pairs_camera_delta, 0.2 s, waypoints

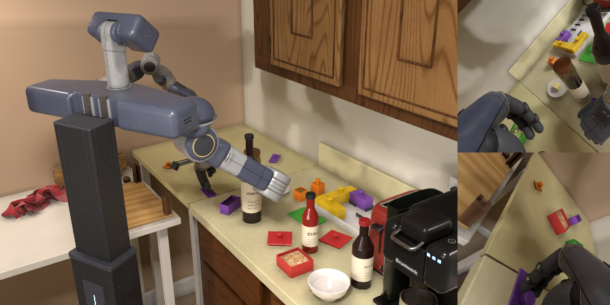R -80 126 1996, 29 85 44, -28 -36 89, 12, tips 14 28 125, 25 54 126, 7 57 125, -10 40 59, -21 40 54. L -149 -126 1968, 4 92 39, -98 11 -16, 22, tips 15 -28 125, 24 -66 125, 7 -65 126, -10 -40 66, -22 -39 60. Base. Camera 971, -5 -92 -39

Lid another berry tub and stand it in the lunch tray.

R: position x=+14 y=-2 z=-8 rotation rx=+0.4 ry=+8.3 rz=+3.5 grip=-12 thumb thumb_x=+3 thumb_y=+14 thumb_z=-4 index index_x=-2 index_y=-7 index_z=-3 middle middle_x=+0 middle_y=-4 middle_z=-2 ring ring_x=+0 ring_y=+1 ring_z=-1 little little_x=+0 little_y=+1 little_z=-2 | L: position x=+0 y=+0 z=+0 thumb thumb_x=+0 thumb_y=+0 thumb_z=+0 index index_x=+0 index_y=+0 index_z=+0 ring ring_x=+0 ring_y=-1 ring_z=-1 little little_x=+0 little_y=+0 little_z=+0 | base forward=+0 left=+0 turn_left=+0.0
